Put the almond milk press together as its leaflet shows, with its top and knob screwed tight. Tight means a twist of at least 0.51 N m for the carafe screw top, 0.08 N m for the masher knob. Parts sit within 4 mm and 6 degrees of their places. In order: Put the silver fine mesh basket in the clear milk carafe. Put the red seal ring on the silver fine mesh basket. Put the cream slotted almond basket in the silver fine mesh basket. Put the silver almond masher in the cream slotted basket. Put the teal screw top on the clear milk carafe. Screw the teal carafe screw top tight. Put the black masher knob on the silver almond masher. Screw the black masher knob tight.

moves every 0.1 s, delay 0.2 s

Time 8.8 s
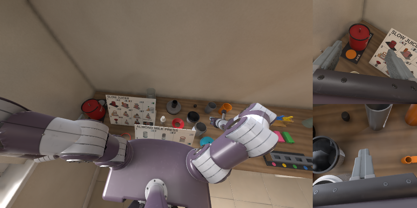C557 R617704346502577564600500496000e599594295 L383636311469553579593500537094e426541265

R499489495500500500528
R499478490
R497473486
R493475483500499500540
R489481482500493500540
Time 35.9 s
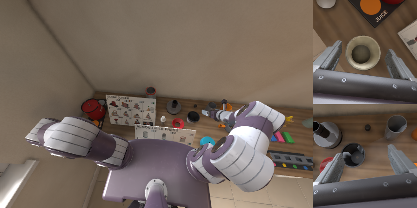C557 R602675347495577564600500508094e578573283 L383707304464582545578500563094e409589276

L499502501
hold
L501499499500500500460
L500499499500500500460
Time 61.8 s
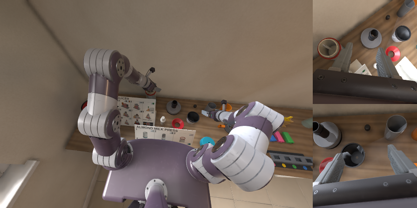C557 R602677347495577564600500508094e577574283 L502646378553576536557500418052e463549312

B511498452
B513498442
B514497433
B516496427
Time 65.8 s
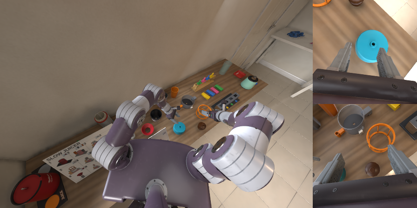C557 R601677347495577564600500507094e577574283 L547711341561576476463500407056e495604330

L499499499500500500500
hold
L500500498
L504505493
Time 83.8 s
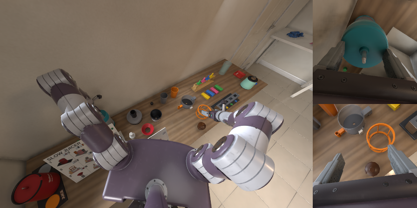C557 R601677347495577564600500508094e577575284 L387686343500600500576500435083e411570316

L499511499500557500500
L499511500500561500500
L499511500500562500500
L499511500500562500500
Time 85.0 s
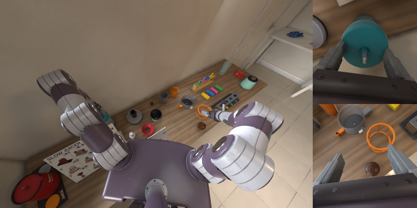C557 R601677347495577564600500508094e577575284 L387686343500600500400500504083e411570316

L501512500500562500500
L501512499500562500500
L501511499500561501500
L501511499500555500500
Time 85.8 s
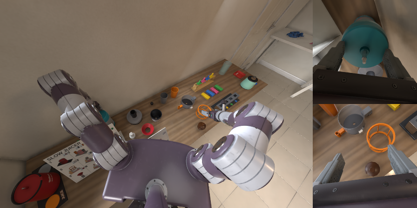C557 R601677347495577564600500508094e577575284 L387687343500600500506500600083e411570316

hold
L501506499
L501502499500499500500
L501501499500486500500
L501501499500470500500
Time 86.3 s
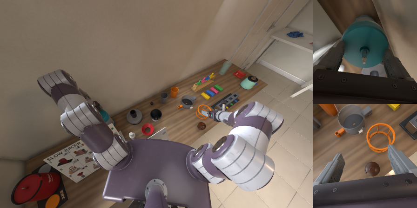C557 R601677347495577564600500508094e577575284 L387687343500600500510500600083e411570316

L500501499500457500500
L500501499500449500500
L500501499500446500500
L500501499500446500500
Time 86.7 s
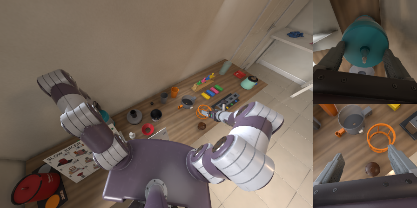C557 R602677347495577564600500508094e578575283 L388686342500600500472500596083e412570315

L500501499500445500500
L499501499500445501500
L499501499500446501500
L500502500500446500500
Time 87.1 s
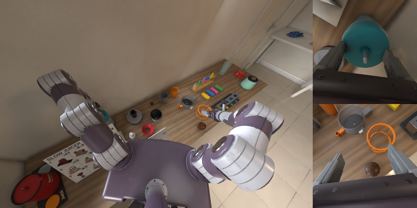C557 R602677347495577564600500508094e578575283 L388686342500600500412500548083e412570315

L499502500500445500500
L499502500500446501500
L499502500500452501500
L499502500500461500500
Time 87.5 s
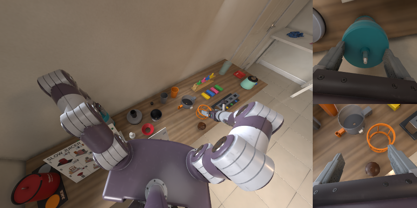C557 R602677347495577564600500508094e577575283 L388686342500600499404500471083e412570315

L499502500500477500500
L499502499
hold
L500502499500500500500
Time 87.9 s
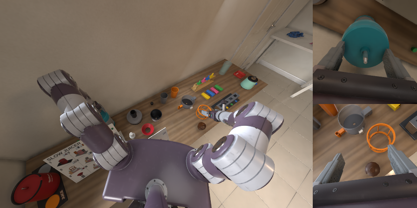C557 R602677347495577564600500508094e578575283 L388686342500600500434500425083e412570315

hold
hold
L499504499500501500500
L499506498500502500500
L498509498500503500500
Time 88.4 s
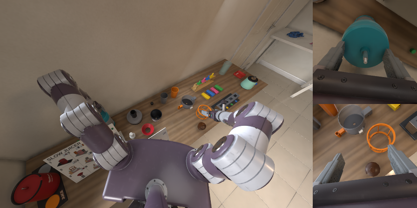C557 R602677347495577564600500508094e578575283 L388686342500600500435500424083e412570315

L498512498500505500500
L499513498500511500500
L499513499499518500500
L499513499499525500500
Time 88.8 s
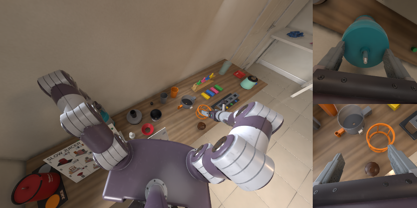C557 R601677347495577564600500508094e576575284 L387686343500600500431500427083e410571315

L499513498500529500500
L498513498500531500500
L498513499499532500500
L499513499499532500500
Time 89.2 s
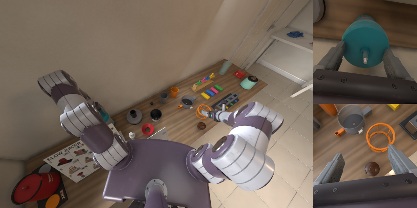C557 R601677347495577564600500508094e577575284 L387686343500600500411500455083e411571316

L499513499500531500500
L499513499500531500500
L499513499500531501500
L499513499500531501500
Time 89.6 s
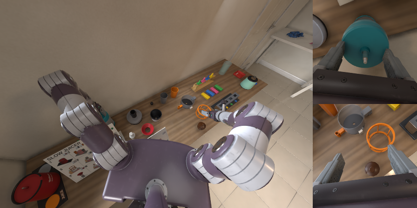C557 R601677347495577564600500508094e577575284 L387687343500600500400500498083e411571316

L499513499500532500500
L499513499500532501500
L499513499500531501500
L499513499500531500500
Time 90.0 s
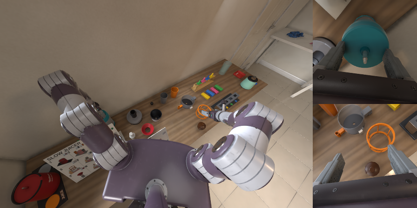C557 R601677347495577564600500508094e577575284 L387687343500600500409500541083e411571316

L499513499500532500500
L499513499500532501500
L499513499500531500500
L499513499500531500500
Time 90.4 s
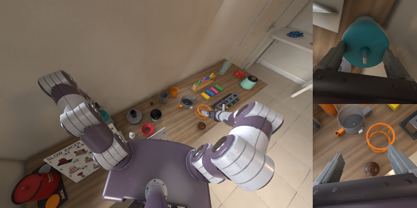C557 R601677347495577564600500508094e577575284 L387687343500600500435500576083e411571316

L499513499500531501500
L499513499500528500500
L499513499500523500500
L499513499500514500500
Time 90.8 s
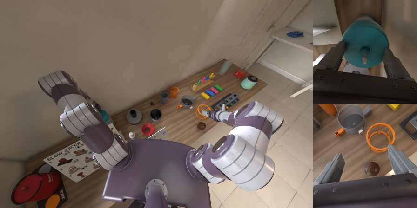C557 R601677347495577564600500508094e577575284 L387687343500600500473500596083e411571316

hold
hold
L500507499
L500502499
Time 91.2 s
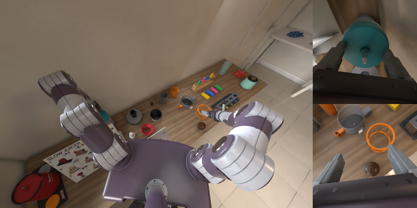C557 R601677347495577564600500508094e577575284 L387687343500600500488500599083e411571316

L500501499
hold
hold
L499501499500485500500
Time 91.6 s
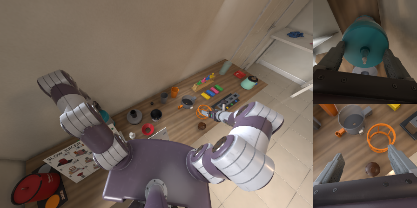C557 R602677347495577564600500508094e578575283 L388687342500600500488500599083e412570314

L499501499500467500500
L499501499500454500500
L500501499500447500500
L500501499500443500500
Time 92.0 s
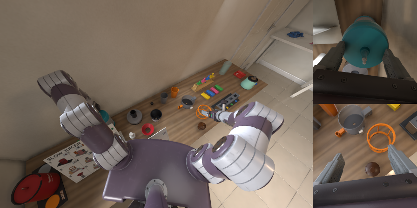C557 R602677347495577564600500508094e578575283 L387687342500600500459500591083e412570315

L500501499500442500500
L500501499500442500500
L500501500500442501500
L500501499500442501500
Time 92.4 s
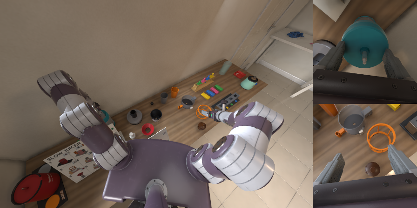C557 R602677347495577564600500508094e578575283 L387687342500600500405500531083e412570314

L500501499500443500500
L499501500500442500500
L499501501500442500500
L499501500500442500500
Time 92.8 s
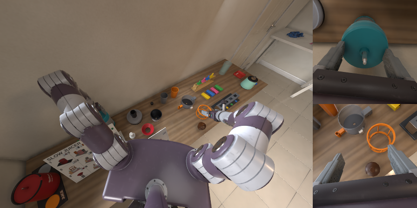C557 R602677347495577564600500508094e577575283 L388686342500600500413500450083e412570315

L501501498500442500500
L500501498500442501500
L501501498500443500500
L500502500500443500500
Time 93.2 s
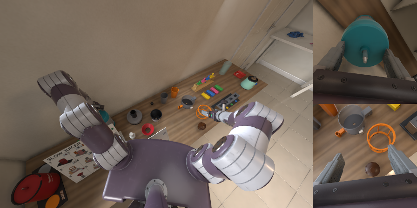C557 R602677347495577564600500508094e578575283 L387686342500600500480500402083e412570314

L499502500500444500500
L499502499500449500500
L499502499500458500500
L500502499500475500500
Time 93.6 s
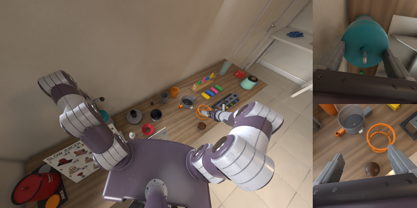C557 R602677347495577564600500508094e577575283 L387686342500600500557500418083e412570314

hold
hold
L500502500500500500500
hold
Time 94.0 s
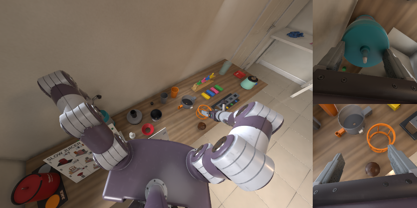C557 R602677347495577564600500508094e578575283 L387686342500600500580500440083e412570314

hold
L501503500500501500500
L501505500500502500500
L502508500500503500500
L502511500500505500500
L501512500500512500500
L501512500500519500500
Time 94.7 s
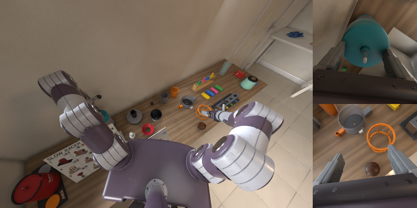C557 R602677347495577564600500508094e577575284 L387686343500600500579500439083e412571315

L502512500500525500500
L502512500500530500500
L502512500500532500500
L502512500500533500500
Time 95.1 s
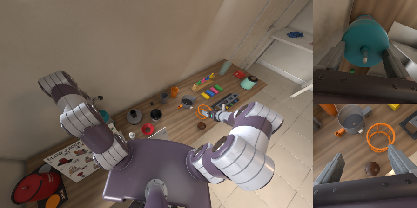C557 R601677347495577564600500508094e577575284 L387687343500600500563500422083e411571315

L502512500500532500500
L502512500500532500500
L502512500500532500500
L502512499500532500500
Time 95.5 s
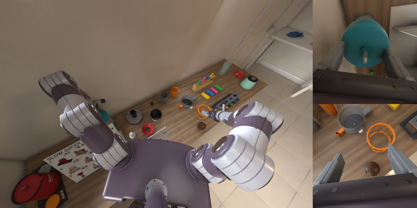C557 R601677347495577564600500508094e577575284 L387687343500600500523500403083e412571315

L502512499500533500500
L502512499499533500500
L502512499499532500500
L502512499499532500500
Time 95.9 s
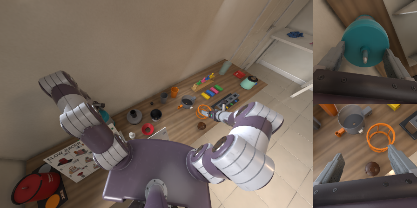C557 R601677347495577564600500508094e577575284 L387687343500600500478500402083e412571315

L502512499499532500500
L502512499499532500500
L502512498499532500500
L502512498499533500500
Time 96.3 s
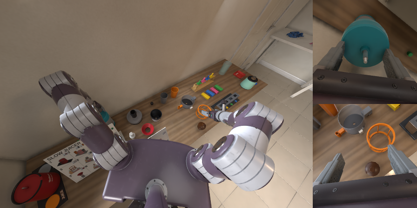C557 R601677347495577564600500508094e577575284 L387687344500600500438500422083e412571315

L501512498499533500500
L501512498499532500500
L501512498500532500500
L501512498500531501500
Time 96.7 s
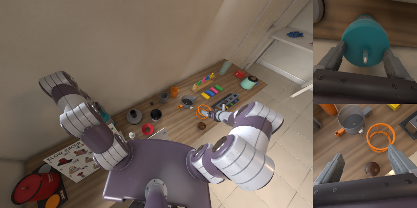C557 R601677347495577564600500508094e577575284 L387687343500600500410500457083e412571315

L501512498499524501500
L501512498499516500500
L501512498500512501500
L501512498500511501500
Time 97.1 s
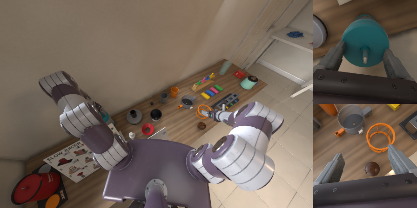C557 R601677347495577564600500508094e577575284 L387687343500600500400500496083e412571315

L500512498500511500500
L500512498500513501500
L500512498500520501500
L500512498500528501500
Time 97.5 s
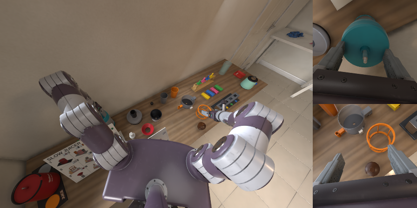C557 R601677347495577564600500508094e577575284 L387687343500600500401500511083e412571315

L500512498500532501500
L500512498500532501500
L500512498500532501500
L500512498500532501500
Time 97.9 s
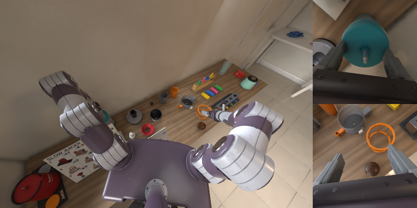C557 R601677347495577564600500508094e577575284 L387687343500600500410500544083e411571315

L500512498500532501500
L500512498500532501500
L500512499500532501500
L499512499500532500500
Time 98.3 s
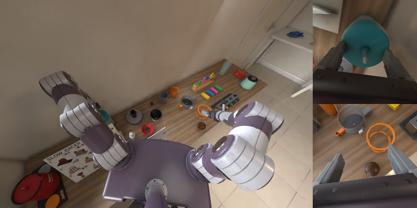C557 R601677347495577564600500508094e577575284 L387687343500600500438500579083e411571315

L499512499500529500500
L499512499500524501500
L499511499500514500500
L499511499500506500500
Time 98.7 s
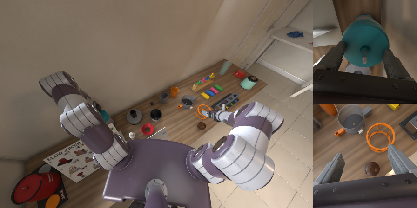C557 R601677347495577564600500508094e577575284 L387687343500600500477500597083e411572315

hold
hold
L499506499
L499502499
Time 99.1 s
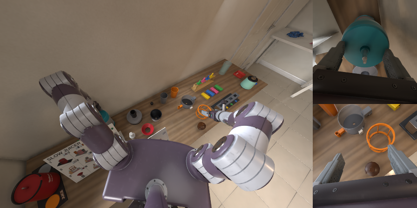C557 R601677347495577564600500508094e577575284 L387687343500600500489500599083e411571315

hold
L500501499
hold
hold
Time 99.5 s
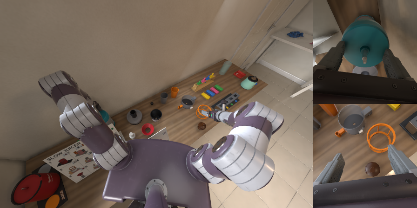C557 R602677347495577564600500508094e578575283 L388687342500600500489500599083e412571314

L499501499500485500500
L499501499501467500500
L500501499500453501500
L500501499500446500500
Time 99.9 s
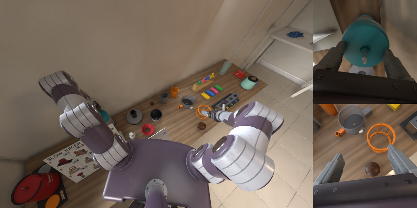C557 R602677347495577564600500508094e578575283 L388687342500600500474500597083e412571314

L500502500501443500500
L500502500501443500500
L500502500500442501500
L500502500500442501500
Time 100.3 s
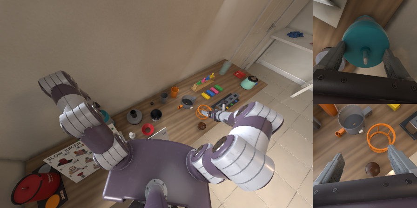C557 R602677347495577564600500508094e578575283 L388687342500600500414500551083e412571314

L499502500500442501500
L499502500501442501500
L499502500500442501500
L499502500500443501500
